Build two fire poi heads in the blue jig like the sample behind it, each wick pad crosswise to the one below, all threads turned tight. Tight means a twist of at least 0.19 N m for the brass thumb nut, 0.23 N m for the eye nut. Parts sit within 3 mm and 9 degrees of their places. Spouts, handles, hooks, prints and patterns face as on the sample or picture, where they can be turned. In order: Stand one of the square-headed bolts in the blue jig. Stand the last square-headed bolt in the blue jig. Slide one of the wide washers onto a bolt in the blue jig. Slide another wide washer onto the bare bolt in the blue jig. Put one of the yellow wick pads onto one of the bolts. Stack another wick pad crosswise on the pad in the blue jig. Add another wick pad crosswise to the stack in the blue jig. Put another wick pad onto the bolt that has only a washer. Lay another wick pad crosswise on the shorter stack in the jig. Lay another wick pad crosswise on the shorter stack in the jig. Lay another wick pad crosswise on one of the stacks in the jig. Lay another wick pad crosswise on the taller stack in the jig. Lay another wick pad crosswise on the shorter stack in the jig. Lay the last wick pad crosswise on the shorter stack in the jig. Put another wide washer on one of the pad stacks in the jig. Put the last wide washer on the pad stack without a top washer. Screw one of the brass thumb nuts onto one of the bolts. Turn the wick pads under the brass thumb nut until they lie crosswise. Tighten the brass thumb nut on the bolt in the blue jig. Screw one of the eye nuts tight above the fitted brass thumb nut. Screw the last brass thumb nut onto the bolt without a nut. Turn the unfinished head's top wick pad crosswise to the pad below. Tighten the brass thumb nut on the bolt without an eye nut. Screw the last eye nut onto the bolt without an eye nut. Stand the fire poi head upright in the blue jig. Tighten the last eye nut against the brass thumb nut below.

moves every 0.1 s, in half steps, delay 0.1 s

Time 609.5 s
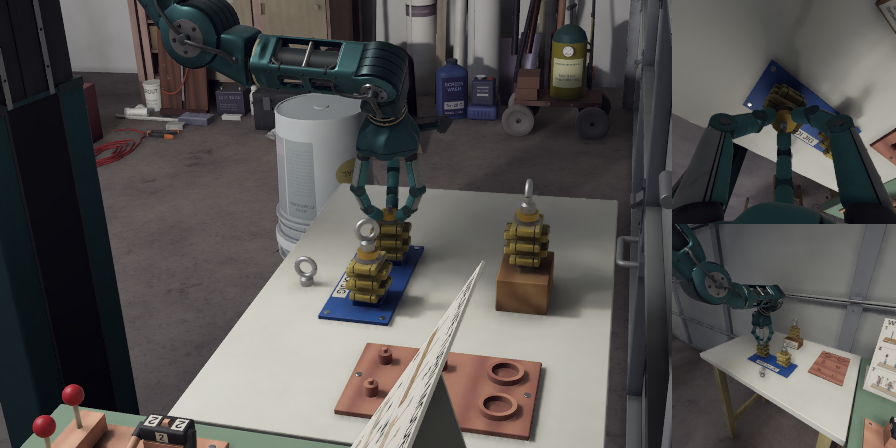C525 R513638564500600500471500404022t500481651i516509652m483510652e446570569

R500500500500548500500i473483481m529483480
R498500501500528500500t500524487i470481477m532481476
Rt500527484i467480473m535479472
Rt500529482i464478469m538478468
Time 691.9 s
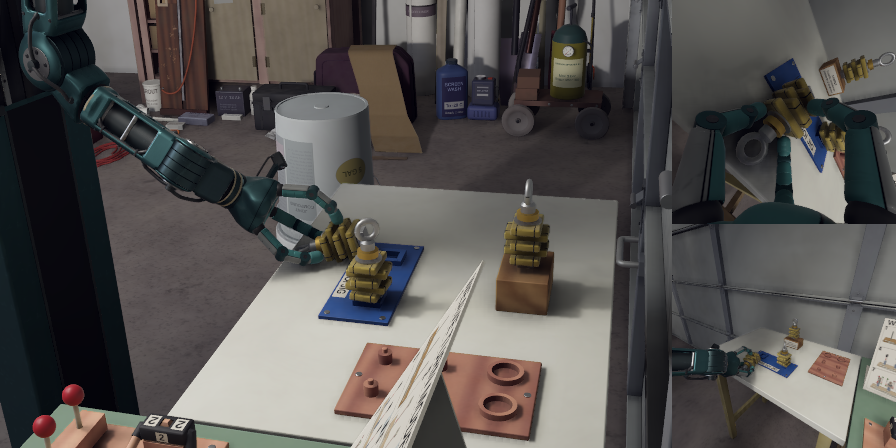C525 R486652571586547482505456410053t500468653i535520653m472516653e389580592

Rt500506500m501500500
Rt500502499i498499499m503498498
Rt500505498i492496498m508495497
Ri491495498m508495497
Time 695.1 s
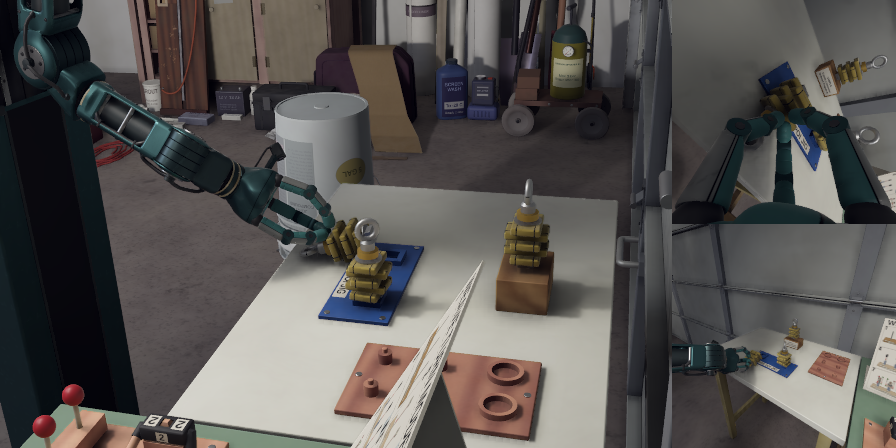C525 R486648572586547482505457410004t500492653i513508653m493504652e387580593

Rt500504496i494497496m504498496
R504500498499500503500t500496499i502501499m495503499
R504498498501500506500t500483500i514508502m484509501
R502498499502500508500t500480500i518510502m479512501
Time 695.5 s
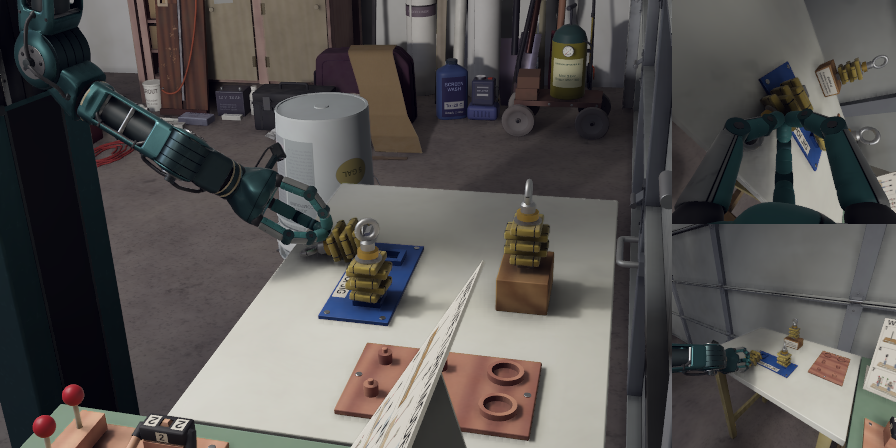C525 R486648572586548482506456410002t500491652i509505650m494504651e387580593

R500498500503500510500t500482501m479512502
R500498500503500510500t500491500
R500496500504500512500t500496500m495503500
R500496500504500512500
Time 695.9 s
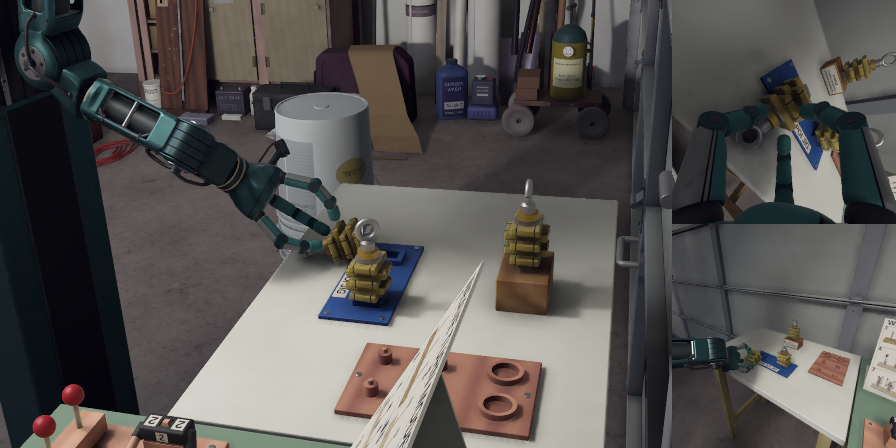C525 R486648571582554483508458409045t500469653i526515652m472516653e388580592

R500496500504500512500m501499500
R498498501504500512500
R500498500503500510500
R500498500502500508500
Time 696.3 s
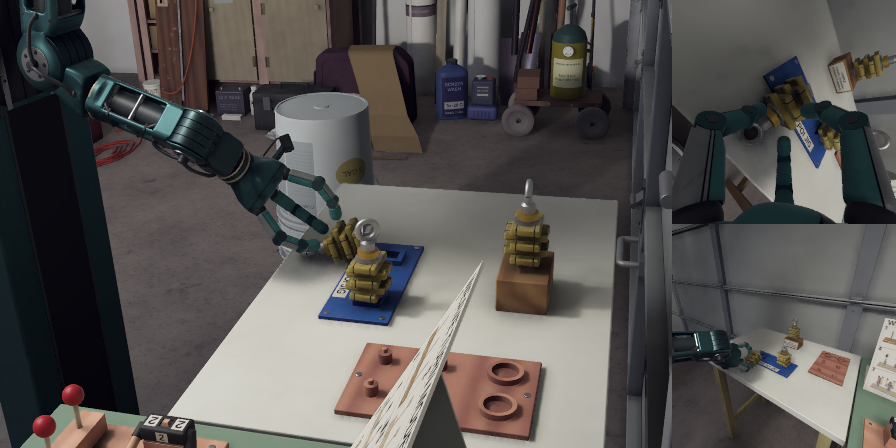C525 R486647572577561484512462408047t500468652i527516652m472516652e389580591

hold
hold
hold
Ri509505501
Ri511507502
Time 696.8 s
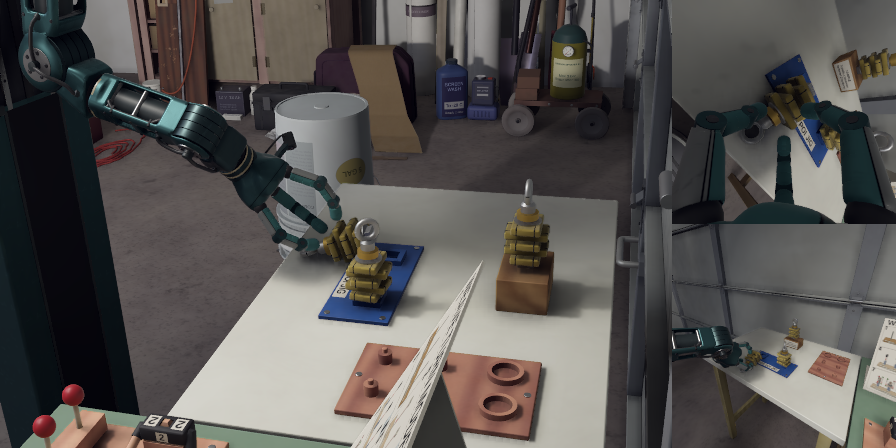C525 R486647572575564485513463408047t500468652i527516652m472516652e389580591

Ri511507502
Ri512507501
Ri512507500
Ri511506500
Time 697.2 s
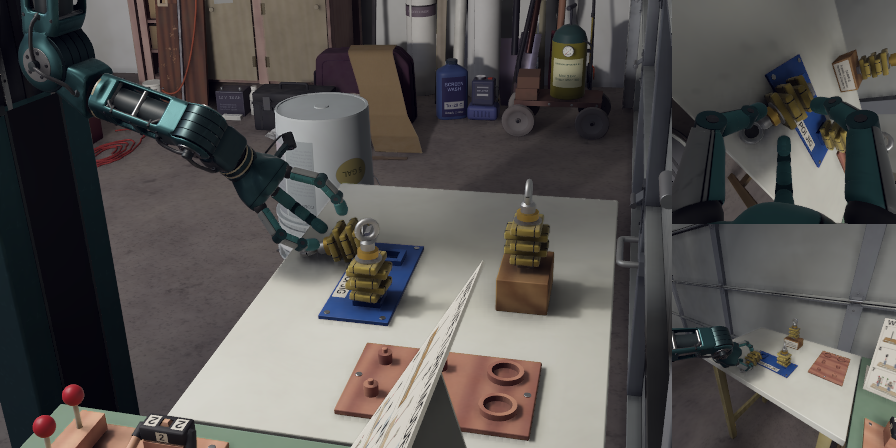C525 R486647572575564485513463408056t500468652i540523654m472516652e389580591

Ri510506499
Ri509505498
Ri507504498
hold
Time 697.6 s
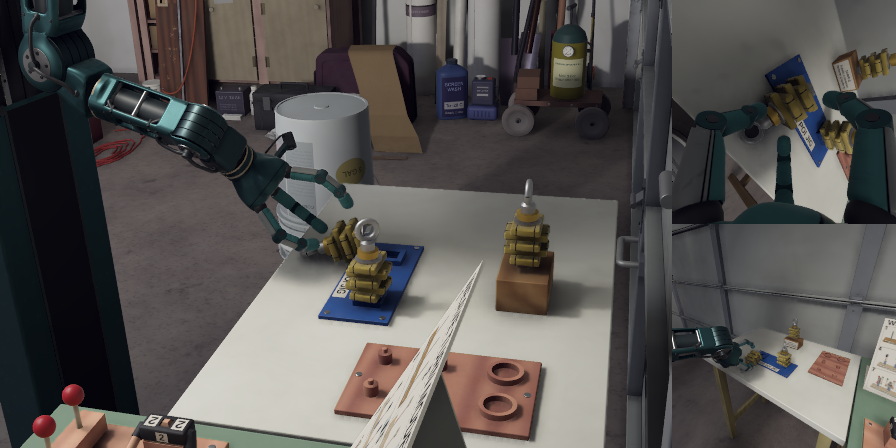C525 R486647572575564485513463408066t500468652i552530653m472516652e389580591

hold
R504504500500502500500
R509508500499504498500
R513514500498506496500
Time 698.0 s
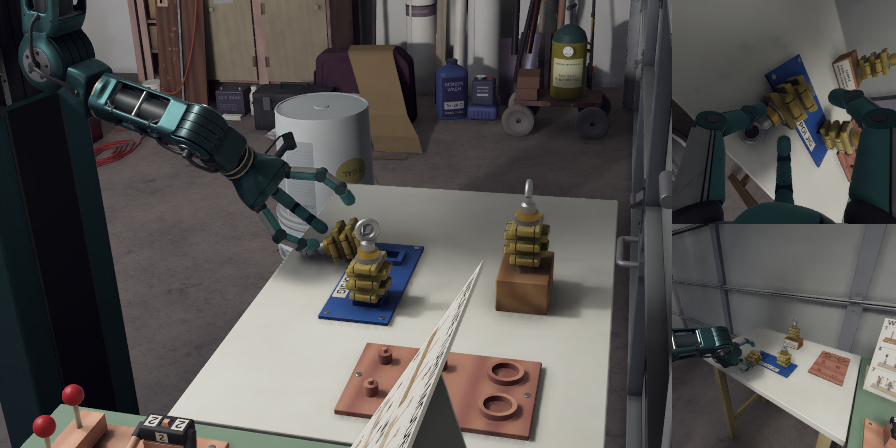C525 R486647572575564484513463408069t500468652i557533652m472516652e389580591

R515518499498506496500
R515522499499504498500
R513524498499502498500
R509520500
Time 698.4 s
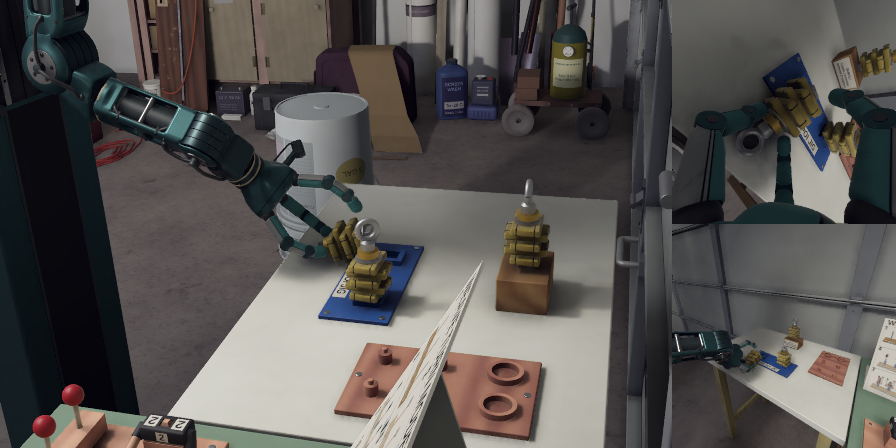C525 R489651571576562481508462408070t500468652i557533652m472516652e391581589

R506516499
hold
hold
hold
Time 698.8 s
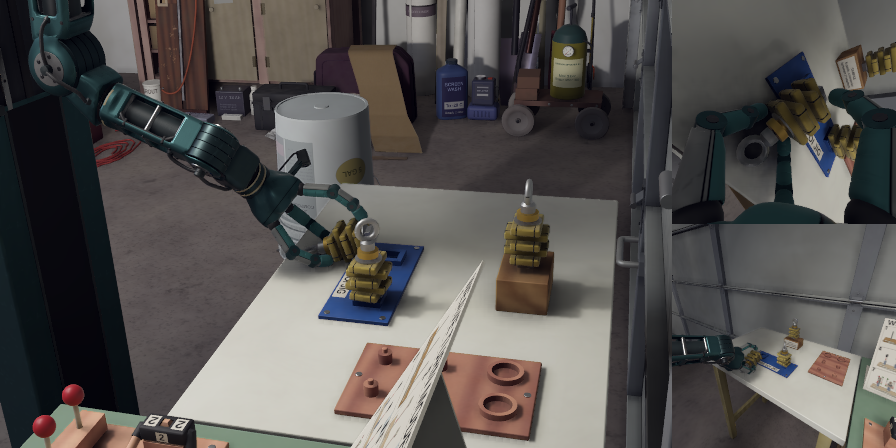C525 R491654571576562480508461408069t500469652i557533652m472516652e394581588

R498504501
hold
R496504502
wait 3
Rt500504502i491495501m504498501
hold
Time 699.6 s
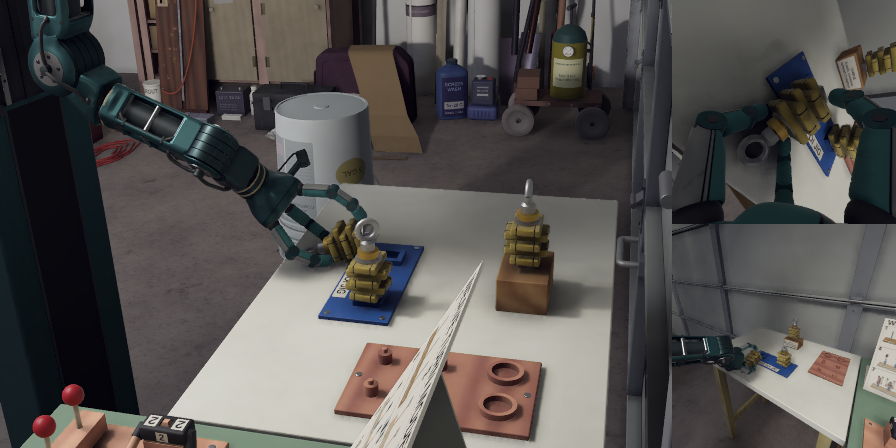C525 R491654571576561480508461408068t500470652i556533652m473516652e394581588

Ri491495501m503499501
R499504498i491495500
Rt500501501
Rt500501501m501499500
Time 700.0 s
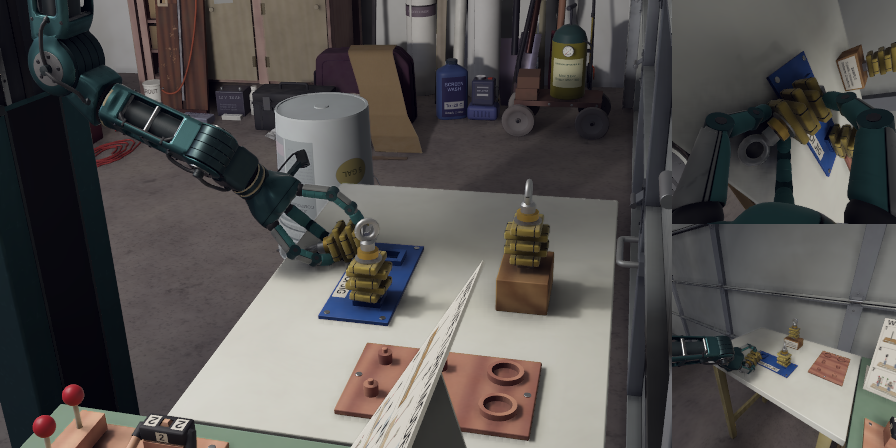C525 R490655571576561481508461408057t500474654i550529653m476514653e394581588

Rt500502501i493496500
Rt500501501m502499500
hold
Rm502499500
Rt500499500
R502504499500502500500m502499500
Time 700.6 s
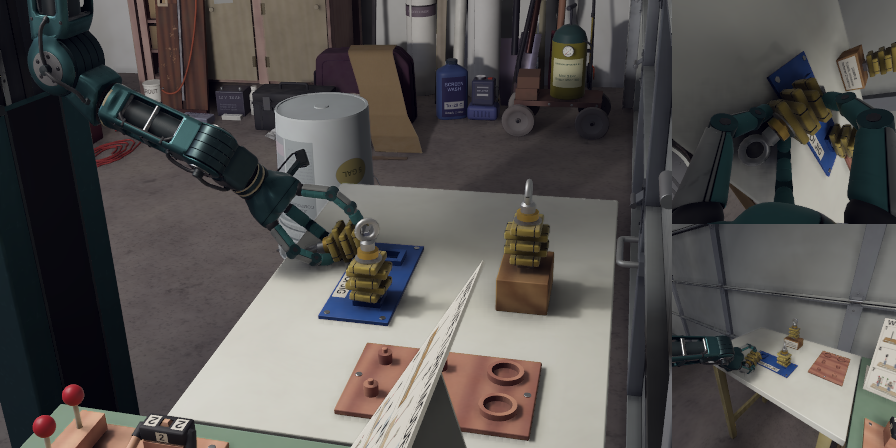C525 R490654571576562481508462408057t500475655i550529653m476514654e394581588

Rm502500500
Rm502500500
Rt500499501m502500500
R500500500t500498501i493497500m501500500
R500496500i493497500m501501500
R500492500i493497500m502501500
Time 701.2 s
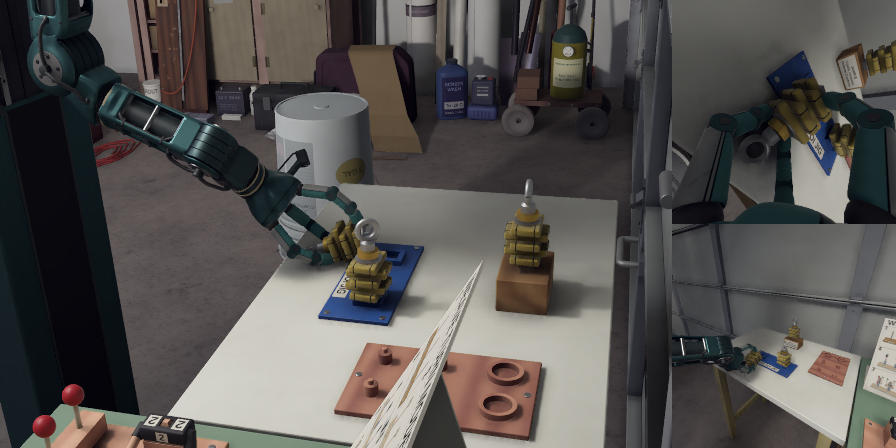C525 R490654571576562480507462408057t500475655i550529653m476514654e393581588

R500486500i493497500m502501500
R500482500t500500501i494498500m503501500
R502480499t500501501i495498500m503500500
R500488500t500503501i497499500m503501500
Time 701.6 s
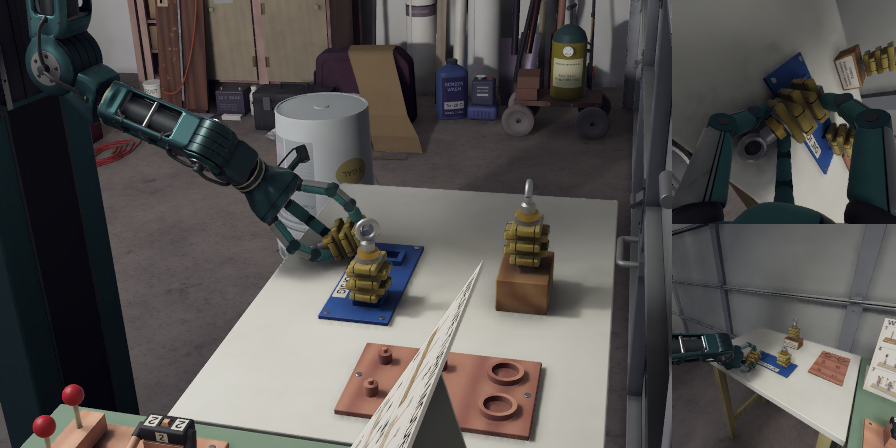C525 R490652571576562480507462408057t500472656i547527653m476514655e392581588

R499494498m502499500
Ri497499500m502499500
hold
hold
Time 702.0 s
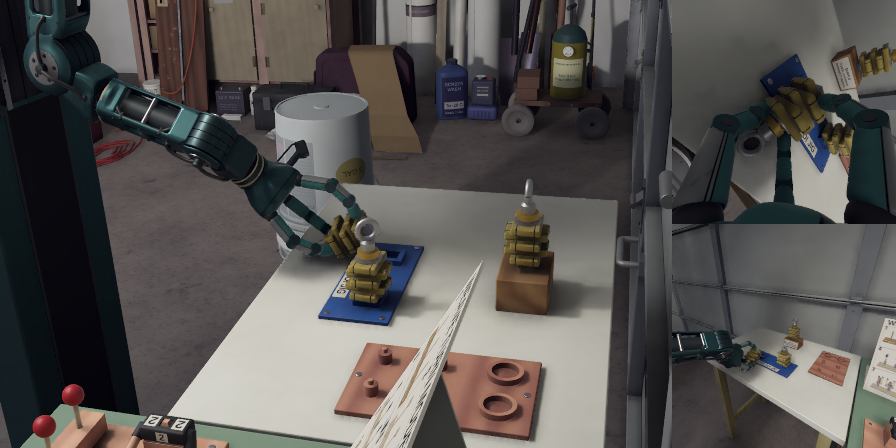C525 R490651571576562480507462408054t500472658i546526653m478513655e392581589

Rt500520494i501500499m509495497
Rm510494497
Rt500515494i496498499m508495496
Rt500519491i481490497m521488489
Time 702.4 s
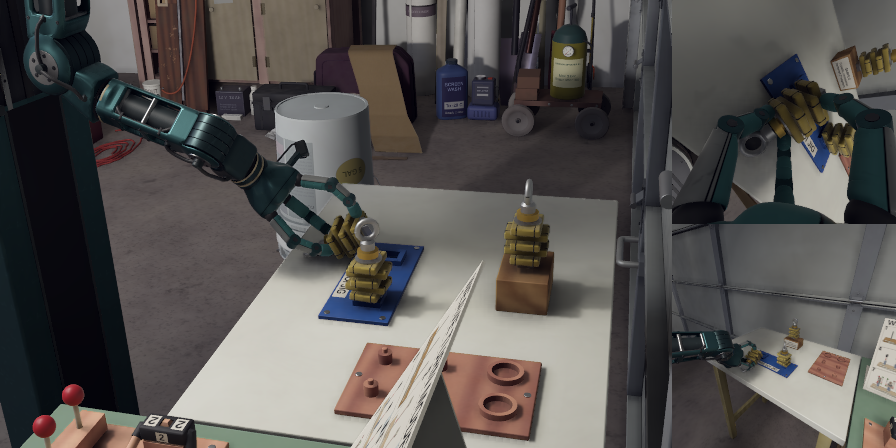C525 R490651571576562480507462408051t500479656i547527653m477513655e392581589

Rt500526486i470484493m532483480
Rt500530484i466482491m536481477
Rt500529485i466482491m535482478
Ri466482491m534482479
Ri466483491m535483479
Rt500528485i466483491m535483479
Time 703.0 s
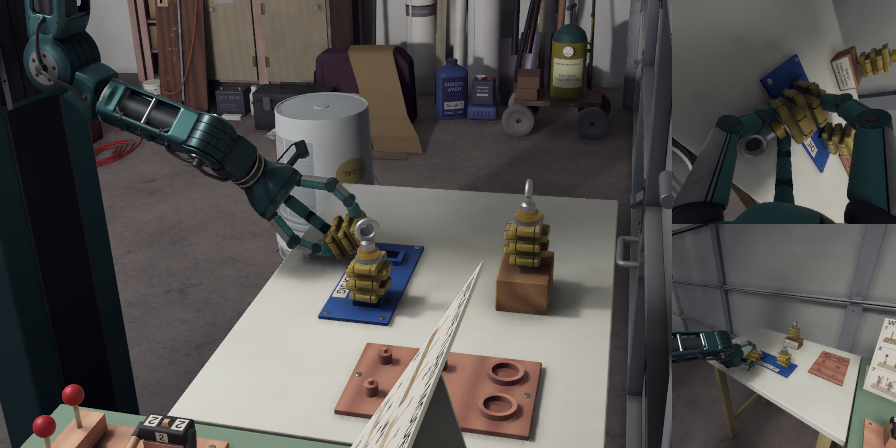C525 R490651571576562480507462408049t500480655i546527652m478513655e392581589

Ri465484491m535483478
R500498500498498501500i465484491m535484478
R500496500492494502500i465484490m535484478
R500494500485490501500i465485490m536484478
R500492500479488504500i465485490m536485478
R500492500475484504500i464485491m536485478
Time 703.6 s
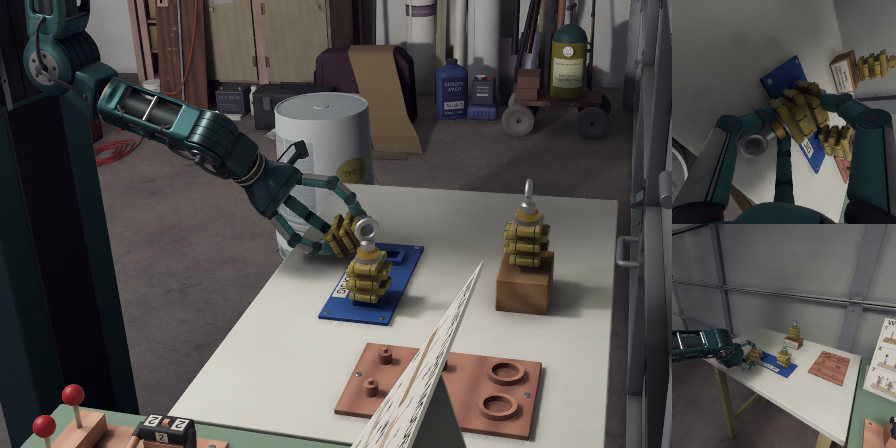C525 R490650571576561480511457411049t500480655i546527652m478513655e392581588

R501490497473482504500i464486491m536485478
R501492497473484504500t500528486i464486491m536486478
R503494496479488504500t500527486i464486490m537486478
R502496499486492503500i463486490m537486478
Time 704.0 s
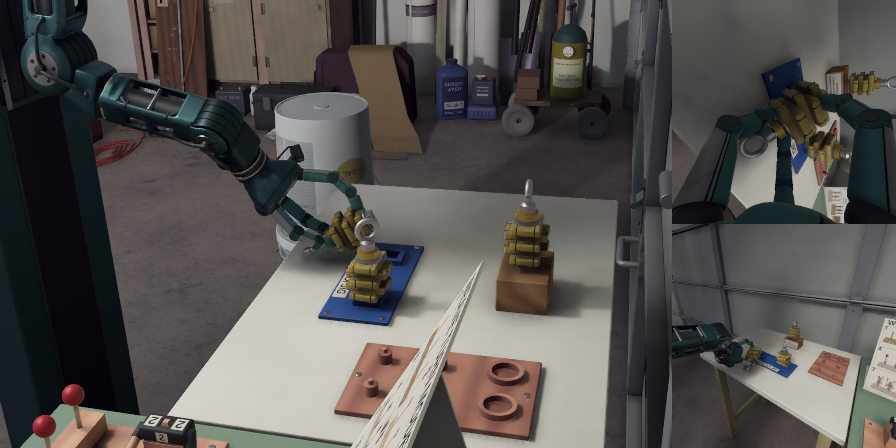C525 R491648571577560477523441422049t500480655i546527652m478513654e391581588

Ri463486490m537486478
Ri464487491m537486478
Rt500526487i464487491m537486478
Ri464487491m537486478
Ri463487490m537487477
R500498500498500501500i463487490m537487477
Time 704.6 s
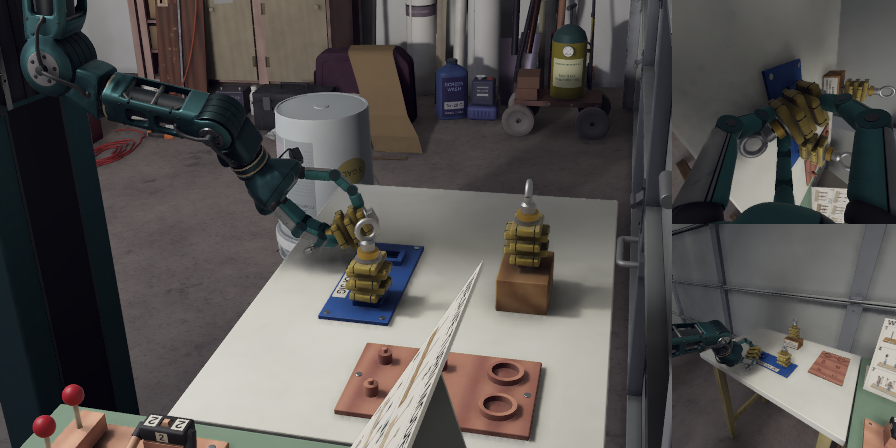C525 R491648570577559476526437427049t500480655i546527652m478513654e391581587

R500498500492494502500i463488490m538487477
R501496497483488502500t500525488i464488491m538487478
R503492496473484504500i464488491m538487477
R504490496465478506500i463488490m538487477
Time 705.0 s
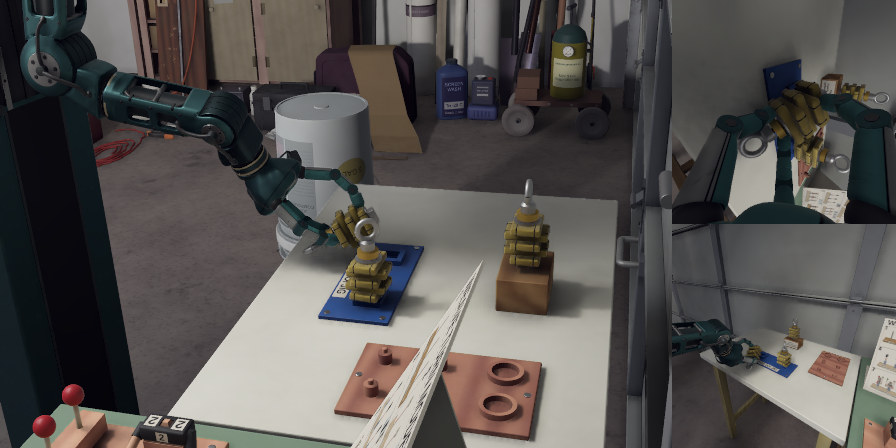C525 R491648570577558476531431434049t500480655i546527652m478513654e391581587

R506490495459474507500t500524488i463488490m538487477
R506490495454472507500i463489490m538488477
R509488496451470509500t500524489i463489491m538488477
R510488493451470509500i463489491m538488477
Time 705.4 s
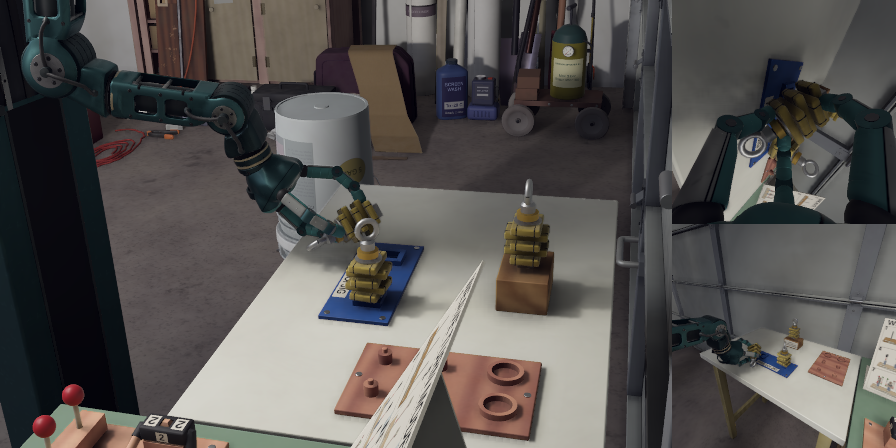C525 R493645569579555473545418466049t500480655i546527652m478513654e392581585

R510488493451470509500t500523489i463489491m538488477
R510490493451470509500i463489490m539488477
R513490494453470508500i463490491m539488477
R512490492453470508500i463490491m539489477
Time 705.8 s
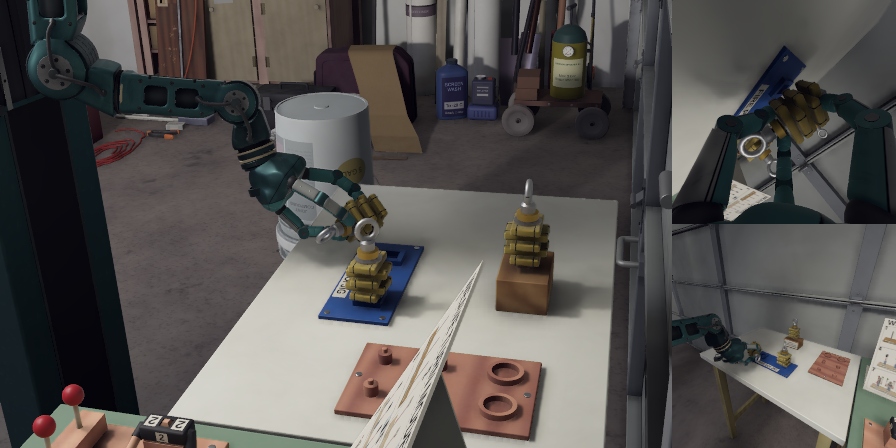C525 R495643567582550473554416508049t500480655i546527652m478513654e393581583

R512492492451470509500t500522490i463490491m539489477
R513492494450470507500i462490491m539489477
R513490494452470506500i462490491m539489477
R514490493453470508500i462491491m539489477
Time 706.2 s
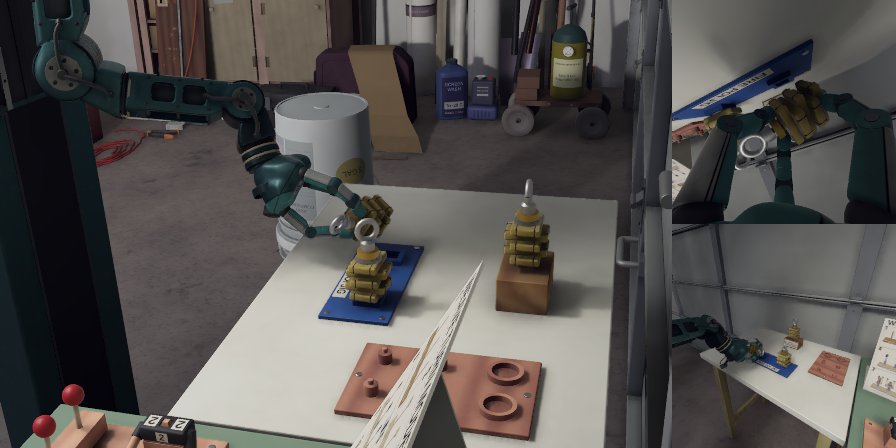C525 R498641566586545475551432553049t500480655i546527652m478513654e396582583

R514490493451470509500i462491491m539489477
R515492495451470509500i462491490m539488476
R515492495451470509500i462491490m539488476
R515492495452470506500i463492491m539488477
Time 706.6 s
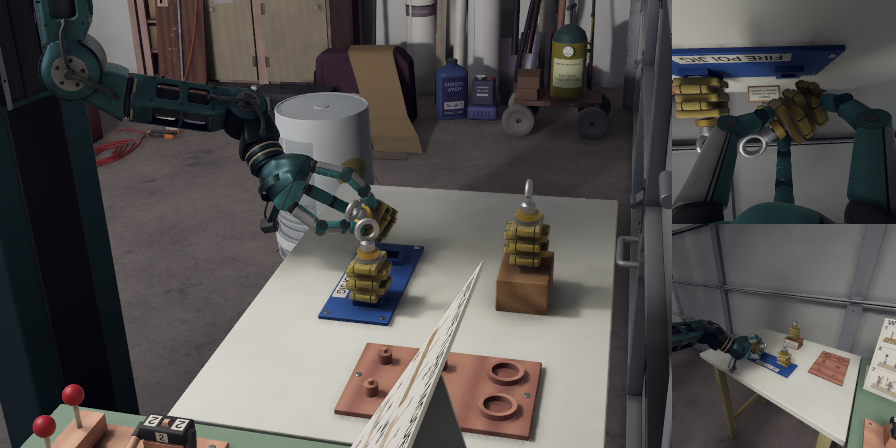C525 R501640565588543478541456580049t500480655i546527652m478513654e397582582

R513494496452470506500i463492491m539488477
R513494496451470509500i462492491m539488477
R515494495451470509500i462491491m539488477
R515494495452470506500i462491491m539488477
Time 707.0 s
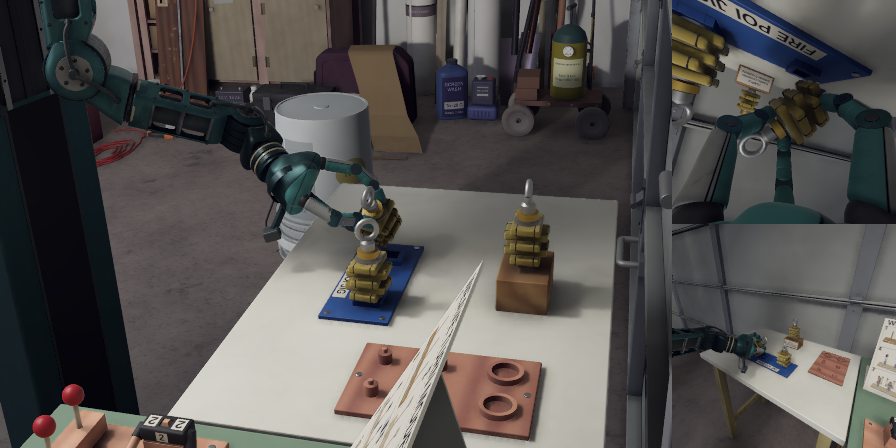C525 R505638564590542484520495598049t500480655i546527652m478513654e399582583

R513496496452470506500i463492491m539488477
R513496498451470509500t500521491i463492491m539488477
R513498498454472507500i462492491m539488477
R511498499458474505500i462491491m539488477
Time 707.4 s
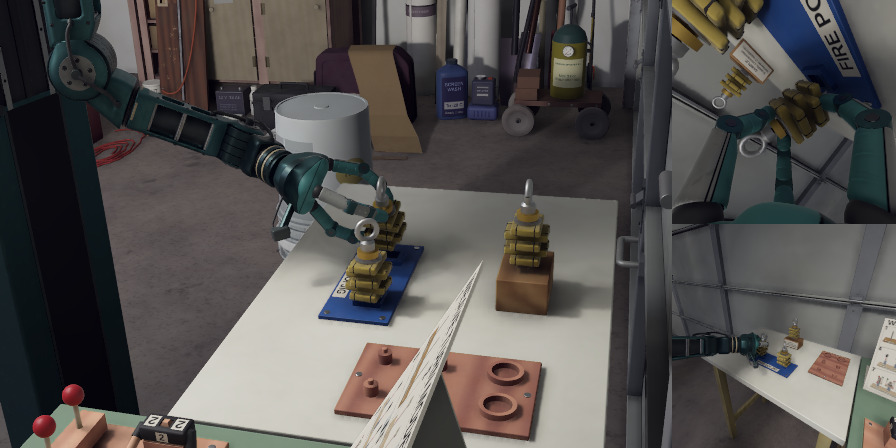C525 R508638563590542489497530595049t500480656i546527652m478513654e401582583

R508498498466480503500i462491491m539488477
R506498499475484504500i463492491m539488477
R504498500486490503500i463492491m539488477
R502498499494496501500i462492491m539488477
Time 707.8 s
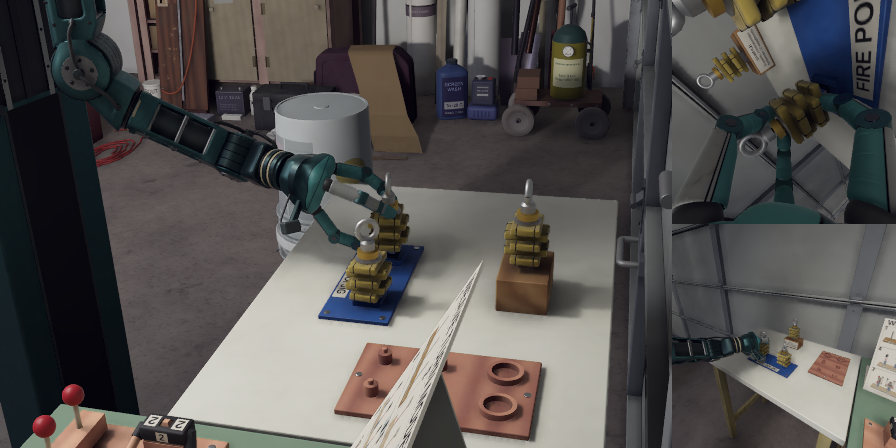C525 R510638563590543492485546587049t500480656i546527652m478513654e402582583

Ri462491491m539488477
Ri462492491m539488477
Ri463492491m539488477
R501498502497502504500i463492491m539488477
R504500504491502509500i462491491m539488477
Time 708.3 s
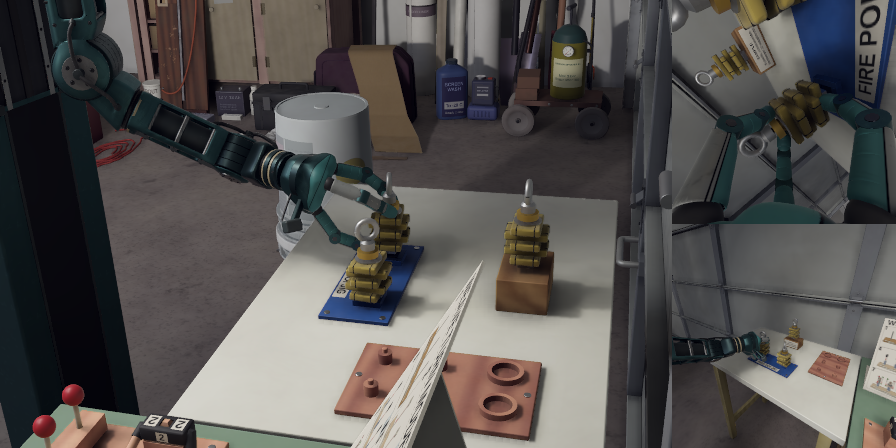C525 R510638563590543492484548587049t500480656i546527652m478513654e402582584

R508500507487500515500i462491491m539488477
R511500508489500519500i463492491m539488477
R510502506493500517500i463492491m539488477
R508502503495500512500i462492491m539488477
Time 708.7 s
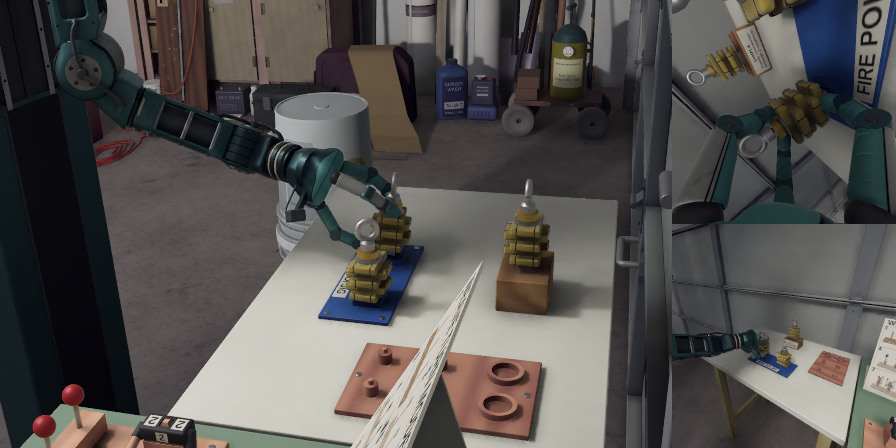C525 R511639564585552488480552583049t500480656i546527652m478513654e403582583

R505502502i462491491m539488477
R506500504i462492491m539488477
R504500503500500500500i463492491m539488477
R504500503i463492491m539488477
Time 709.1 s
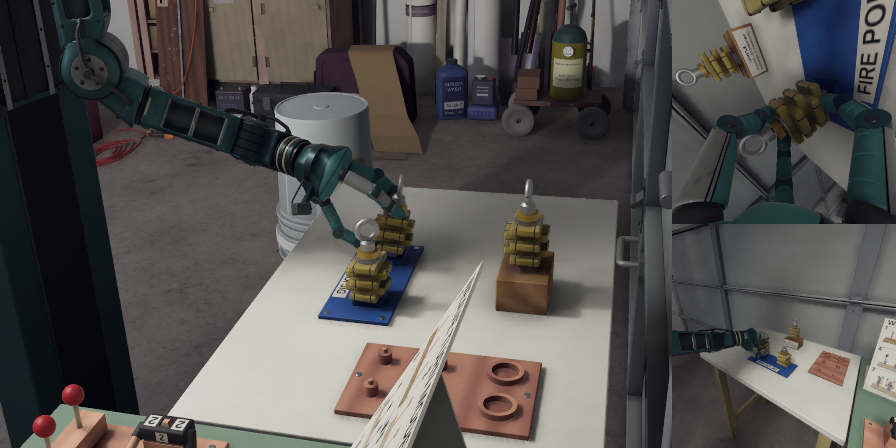C525 R513640565582556487477553582049t500480656i546527652m478513654e405582584

Ri462491491m539488477
R500502500503500496500i462491490m539488477
R494504496505500488500i463492491m539488477
R488506495509500482500i463492491m539488477
